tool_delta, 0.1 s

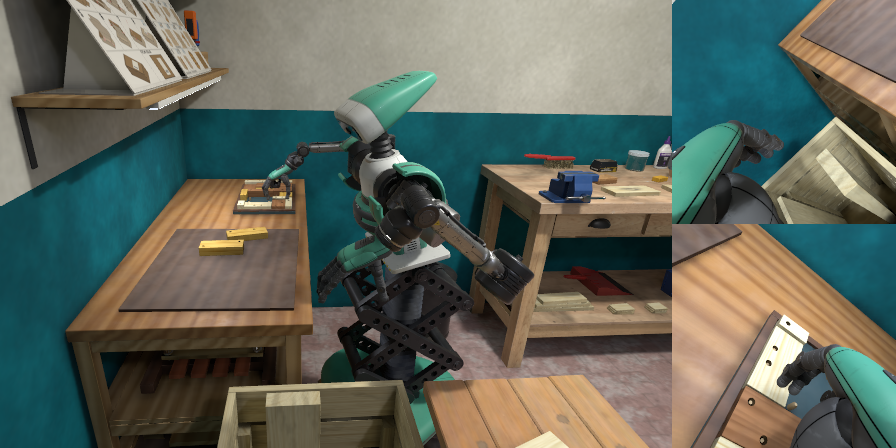R -228 586 1714, 0 100 -3, -100 0 -6, 62, tips 15 8 124, 23 86 126, 7 86 125, -10 40 66, -21 39 60. L 47 449 735, -2 100 0, 100 2 -8, 96, tips 15 12 123, 21 -106 124, 4 -106 125, -13 -107 122, -28 -104 102. Base. Camera 649, 1 38 92, 100 -3 0

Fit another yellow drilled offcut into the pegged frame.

R542528481501498522503t500498500m500501501r500500500l501500499 L500500500 B500500500
